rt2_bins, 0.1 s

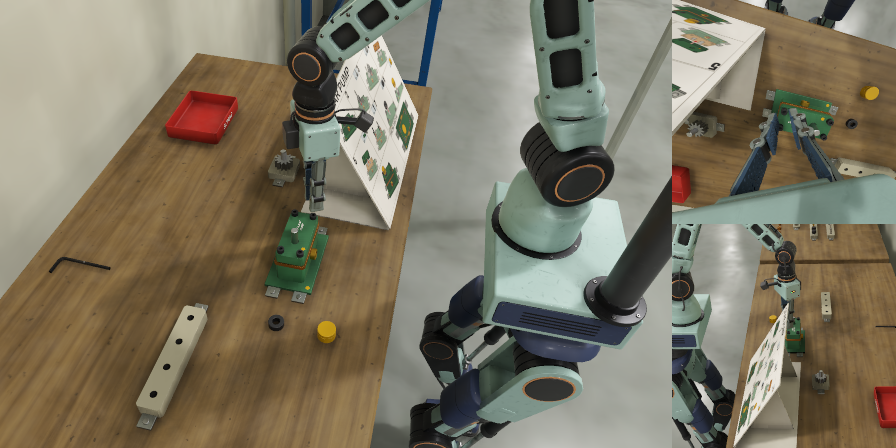R 422 -5 135, 0 0 -100, -48 88 0, 21. Base. Camera 254 703 822, 12 -68 -72, -98 -21 3

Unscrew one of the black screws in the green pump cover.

0 128 128 122 128 128 128 217 128 128 128
